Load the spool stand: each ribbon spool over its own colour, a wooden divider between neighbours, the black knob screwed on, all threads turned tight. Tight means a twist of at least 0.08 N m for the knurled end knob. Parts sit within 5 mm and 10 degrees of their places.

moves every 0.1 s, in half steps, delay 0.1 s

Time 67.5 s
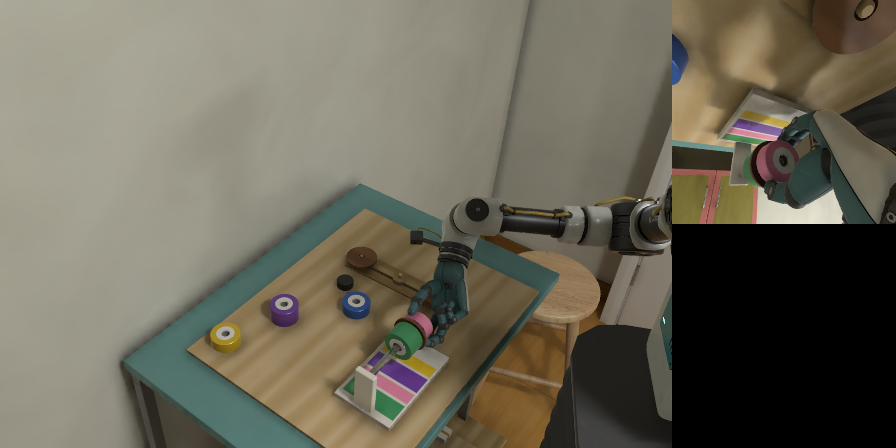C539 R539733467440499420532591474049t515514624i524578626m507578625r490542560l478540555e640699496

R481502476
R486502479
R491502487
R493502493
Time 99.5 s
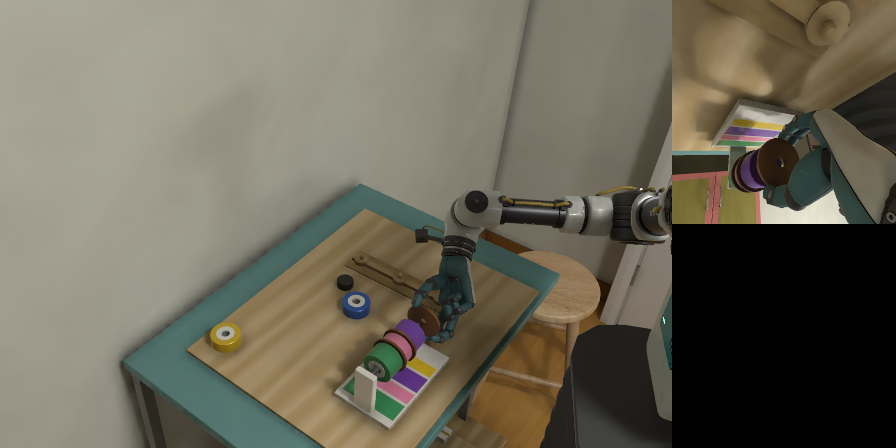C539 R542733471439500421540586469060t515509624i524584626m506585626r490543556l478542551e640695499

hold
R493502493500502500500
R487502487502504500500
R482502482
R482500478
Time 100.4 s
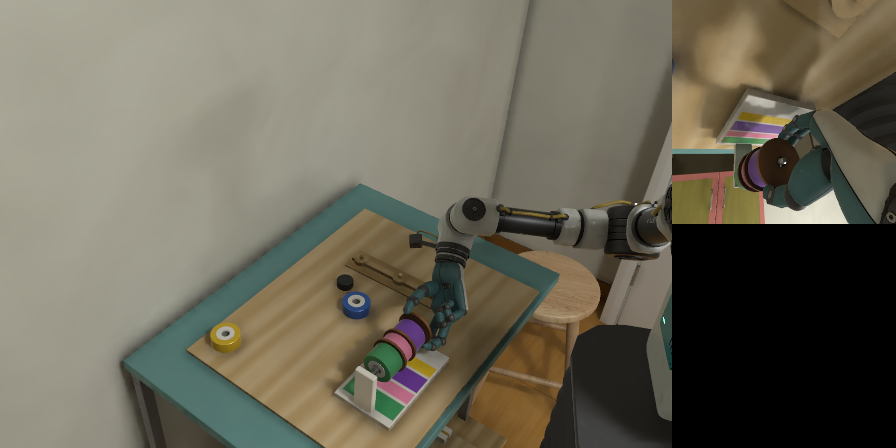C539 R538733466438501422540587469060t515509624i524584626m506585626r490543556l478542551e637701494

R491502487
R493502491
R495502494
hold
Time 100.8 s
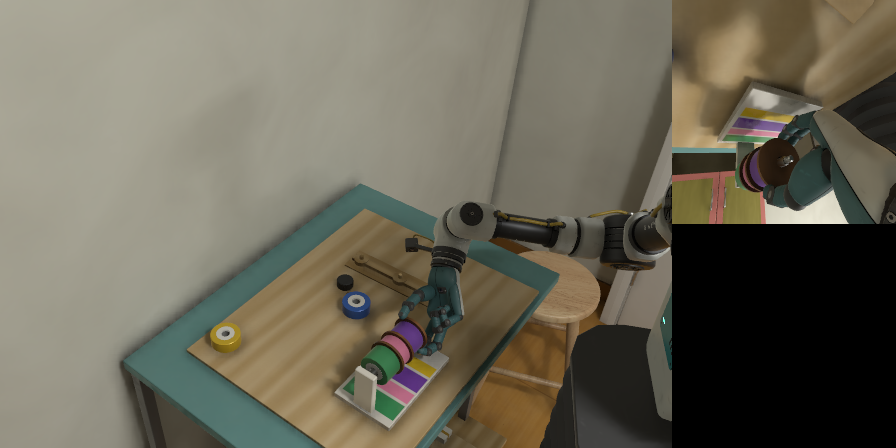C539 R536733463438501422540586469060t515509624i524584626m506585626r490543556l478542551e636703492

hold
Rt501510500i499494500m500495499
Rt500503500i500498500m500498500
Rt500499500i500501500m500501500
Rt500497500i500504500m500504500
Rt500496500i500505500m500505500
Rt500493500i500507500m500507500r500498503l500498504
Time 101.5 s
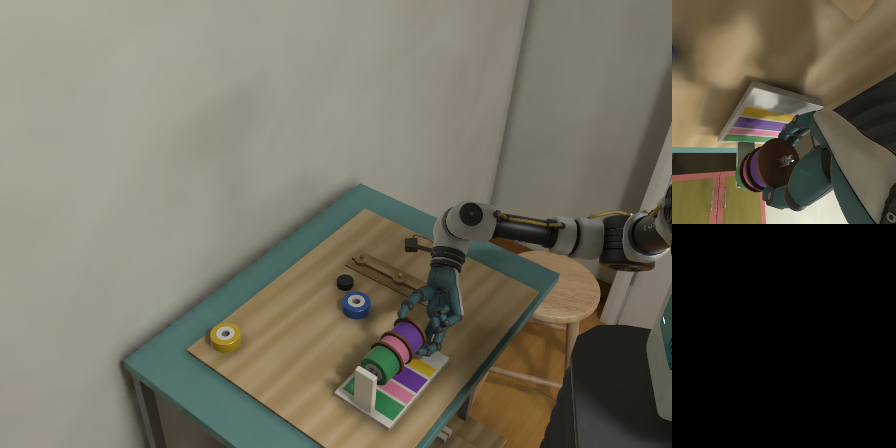C539 R535733463438501422540587469066t515506624i524587626m506587626r490543556l478542551e635704492

Rt500495500i500504500m500504500r500497504l500499503
Rr500498506l501498506
Rl500499503
Rl500500503
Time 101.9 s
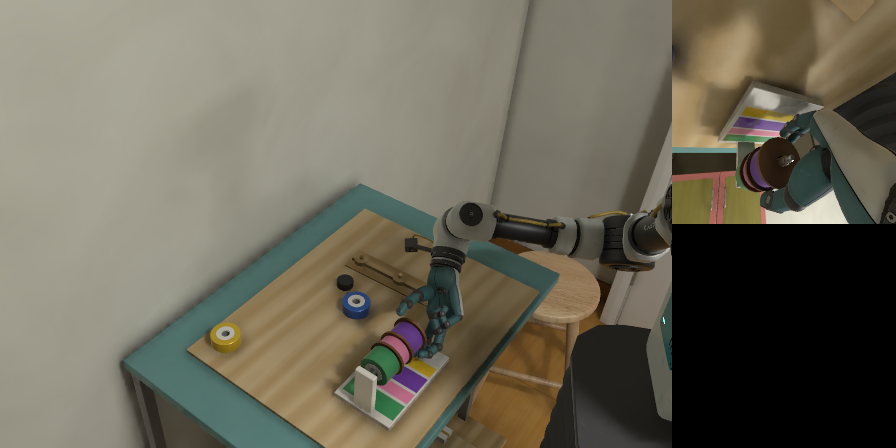C539 R535733463438501422540587469076t515501624i524592626m506592626r490540561l478540555e635704491

R502502502r500500502l500500502
R514502517t500501500r500500502
R525498532r500500502
R532474541r500500502l501500501
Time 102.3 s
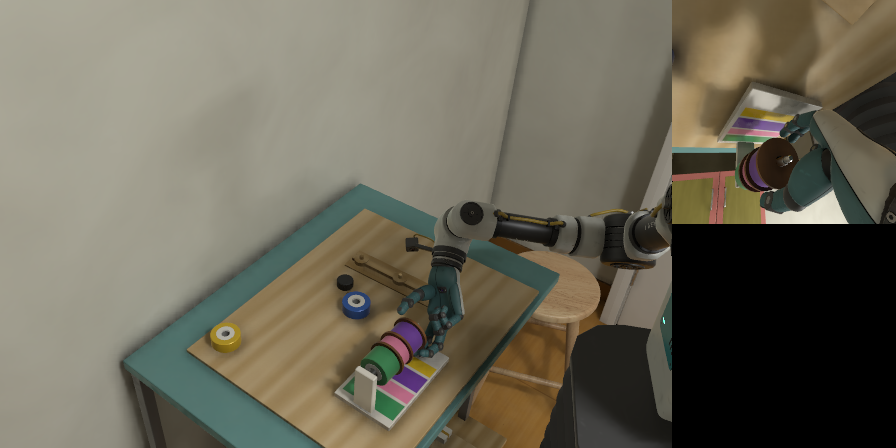C539 R537733465437501422540587469076t515501624i524592626m506592626r490540564l478540558e636702493

R530442539
R518408522
R507388505l500500501
R500398496
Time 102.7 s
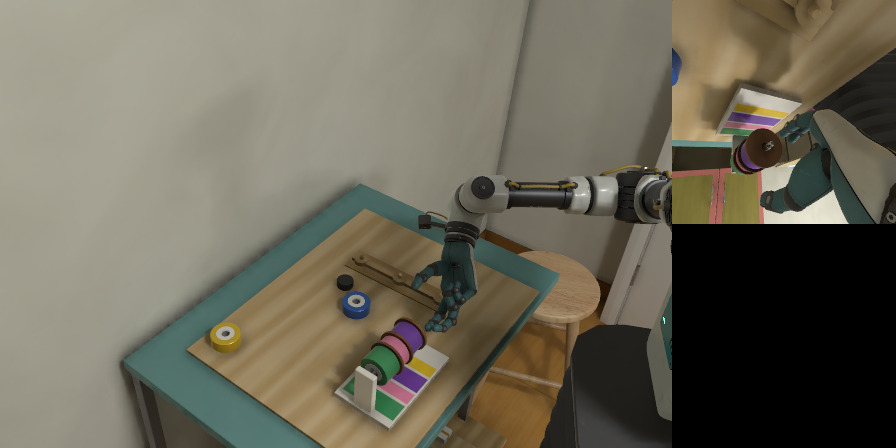C539 R542722472437501422540587469076t515501624i524592626m506592626r490540566l479539559e642683507

R498424496
R496462498
hold
hold
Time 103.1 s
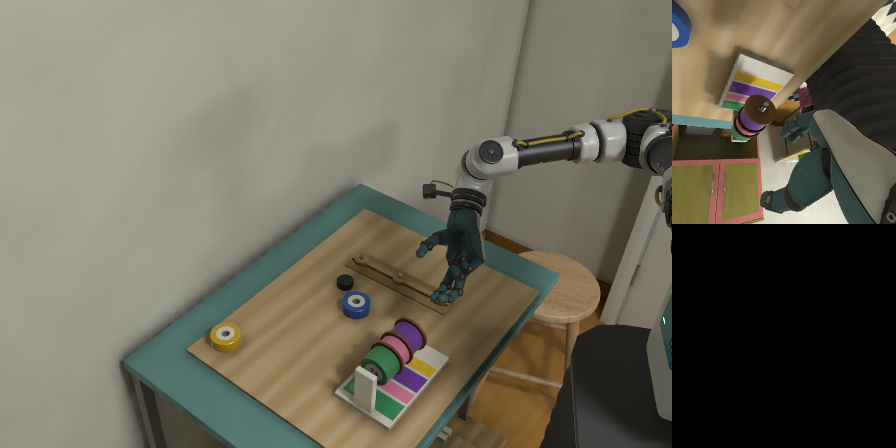C539 R543705472437501422540587470076t515501624i524592626m506592626r490540566l479539560e641662516

hold
B500500501
R498502498 B501501509
B503503524
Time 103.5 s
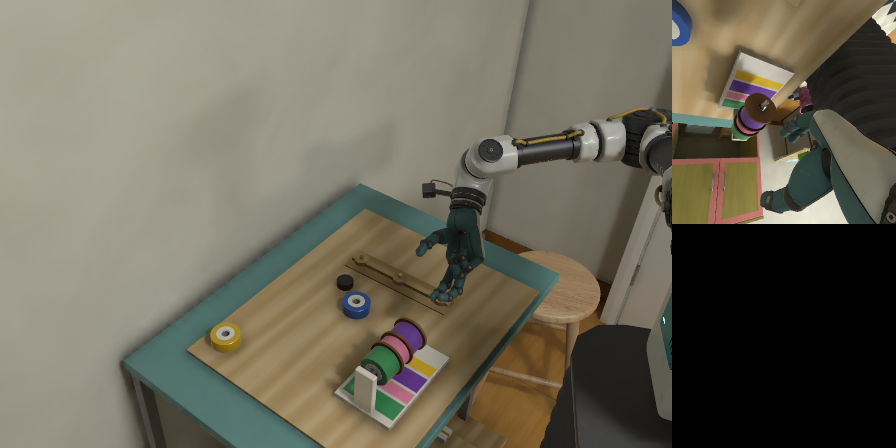C539 R542705472438501422540586469076t515501624i524592626m506592626r490540566l479539560e641662516

B504505541
B506507555
B507508565
B507508568
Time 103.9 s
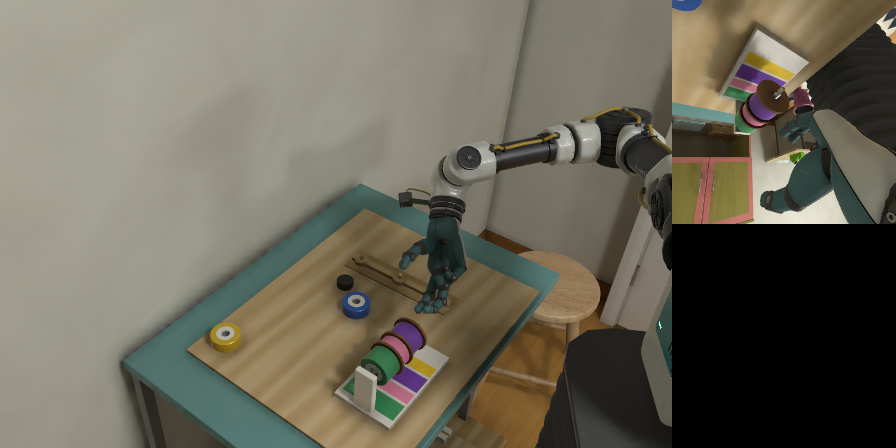C539 R533705461446501416543587474076t515501624i524592626m506592626r490540566l479539560e626662516

B506508568
B506508562
B505506551
B504504535
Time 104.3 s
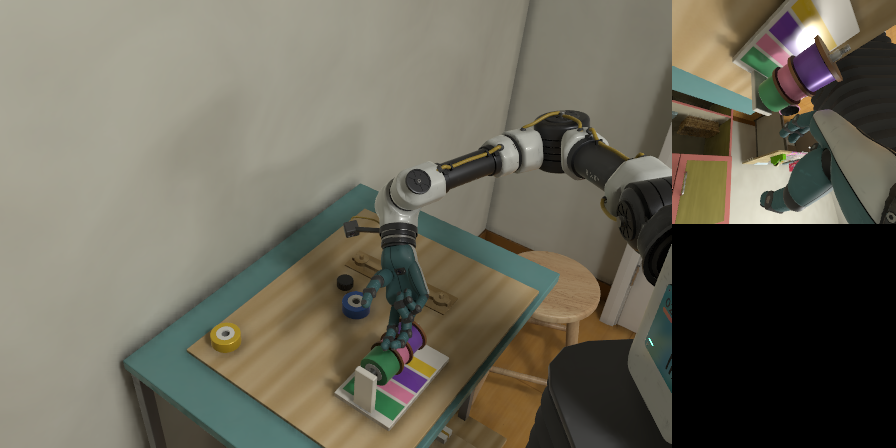C539 R517705440464501407547586483076t515501624i524592626m506592626r490540566l479539560e598662511

B502502517
hold
hold
hold
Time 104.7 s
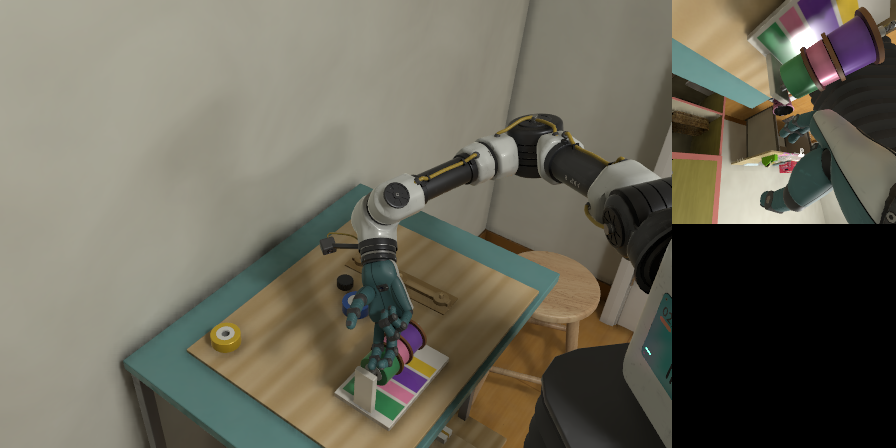C539 R513705432470501405548586486076t515501624i524592626m506592626r490540566l479539560e589662509

hold
hold
R485506506504496516500t500503500i499499500m500498500
R470508517508490535500t500505500i499496500m500495500
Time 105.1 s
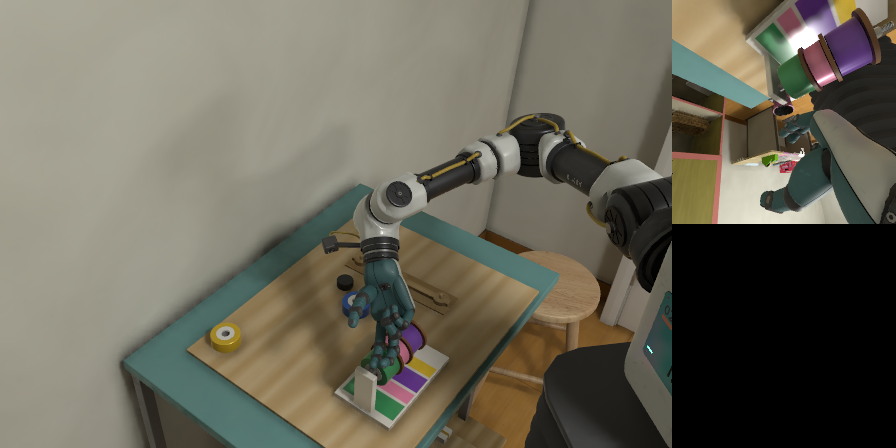C539 R513705432470501405547587486075t515502624i524592626m506592626r490540566l479539560e589662509

R451512529514482555500
R437516537521478568500t500501500i500501500m500500499
R428522542526476578500t500506500i500499500m500498499r500500499l500500499
R424524544531474581500t500501500m500499500r499500500l500499500
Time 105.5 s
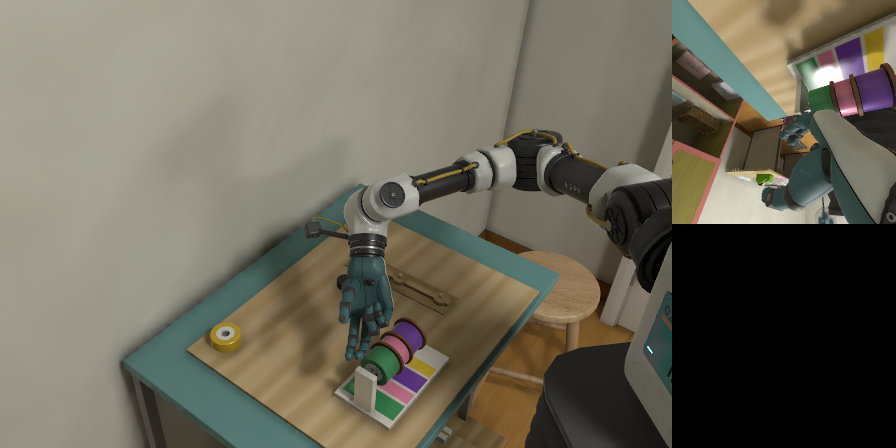C539 R505707438481501402516599498068t515506624i523589626m506588625r490540566l479539560e589670506

R422526544537472581500t500504500m500497500r500500499
R420526547542472578500t500498500m500500501r500500501
R418528547550470573500m500501500
R420528545553470569500m500501500
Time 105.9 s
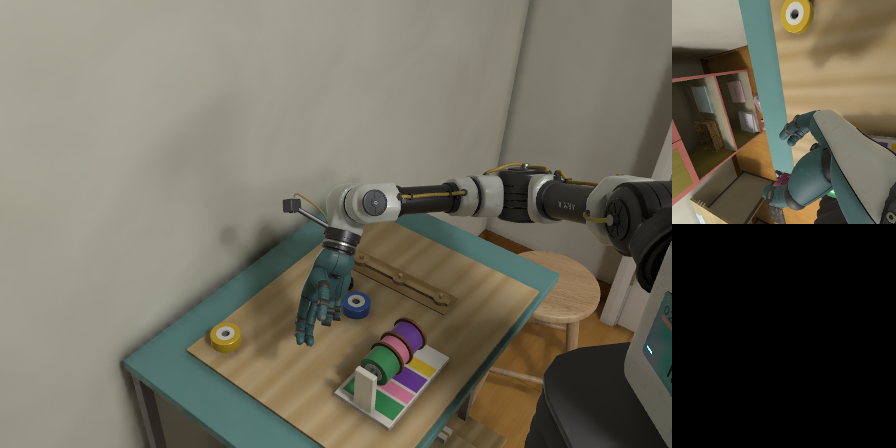C539 R490712448496519402458589519063t515509624i523588626m506586625r490540566l478539560e584684498

R420530545559470564500
R420530545565470560500
R420530543570468551500
R422530540571470543500
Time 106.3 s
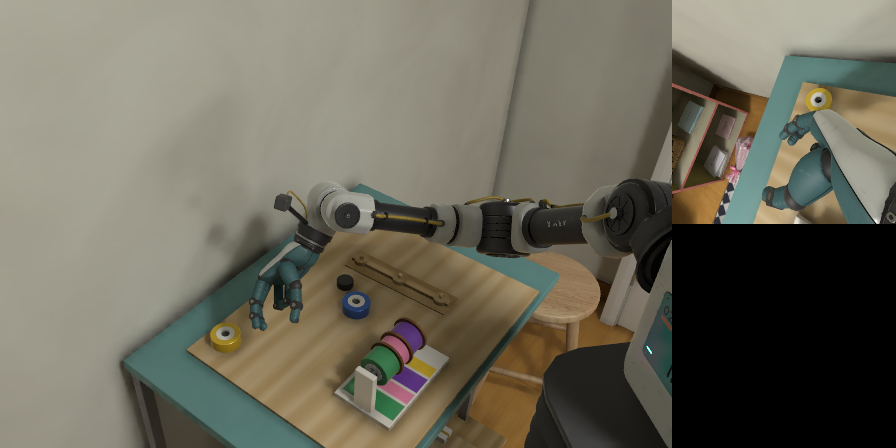C539 R473719458500556417419549533066t515507624i523588626m506587625r490540566l478539560e575694486

R428532538572470533500
R433532535575470524500
R439534531576468518500
R446538526573470510500
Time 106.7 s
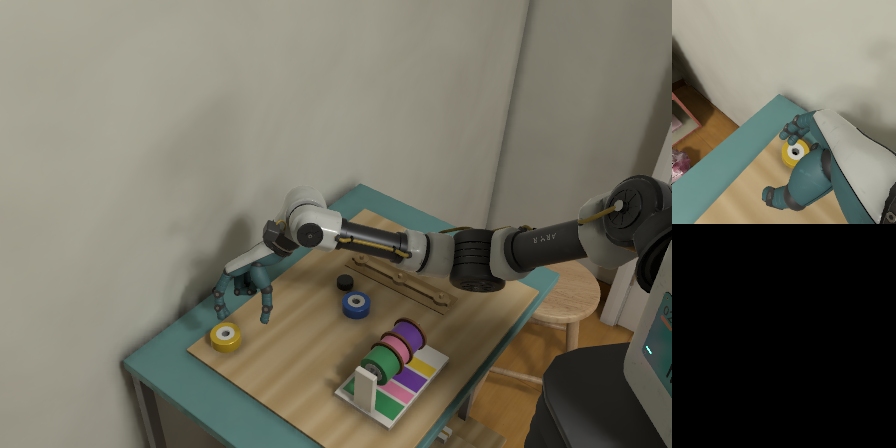C539 R458727468497589454404511527066t515507624i523588626m506587625r490540566l478539560e561699470

R458542519563476503500
R471544511548482497500
R486542505528490497500
R496534500
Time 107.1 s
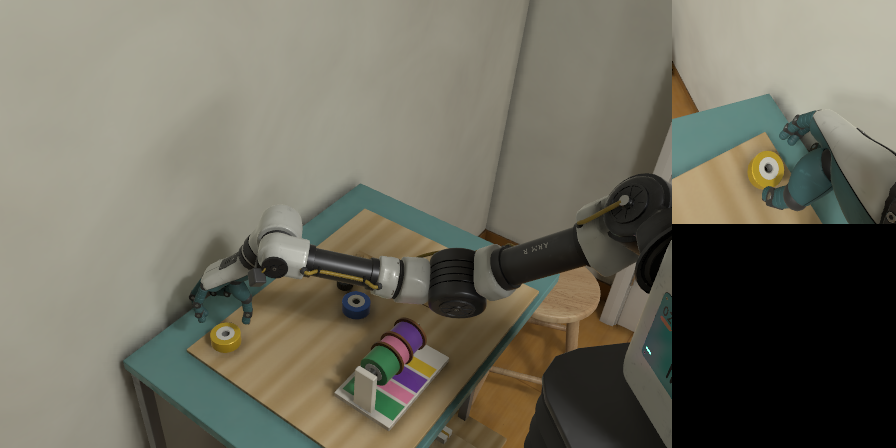C539 R448737474500600498400500509066t515507624i523588626m506587625r490540566l478539560e550697455

R502520500502500500500
hold
hold
hold
